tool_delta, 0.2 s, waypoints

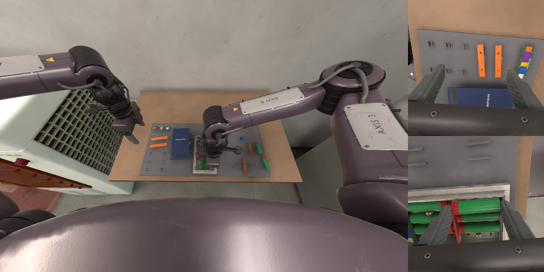R 35 577 227, 0 100 6, -1 6 -100, 63. L -268 468 308, 0 100 0, 2 0 100, 80. Base. Head 0 58. Camera 626, 0 85 53, 100 0 0

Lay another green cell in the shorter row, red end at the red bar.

R499500505494500500495 L500500500500501499500 B500500500
